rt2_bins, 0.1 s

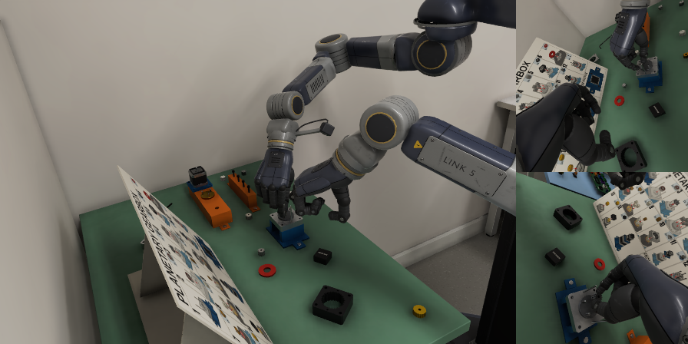R 490 -244 81, 1 0 -100, 71 71 0, 2, tips 15 34 124, 16 57 125, 7 44 67, -10 41 60, -21 40 54. L 510 -59 170, 0 0 -100, -57 82 0, 17, tips 17 -24 106, 17 -70 107, 6 -43 75, -10 -40 66, -21 -39 59. Base. Camera 846 462 607, -35 -81 -47, -90 44 -9

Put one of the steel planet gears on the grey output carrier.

0 128 128 128 128 128 128 253 128 128 128 128 128 128 128 128 128 128 128 128 128 128 128 128 128 128 128 128 128 209 128 128 128 128 128 128 128 128 128 128 128 128 128 128 128 128 128 128
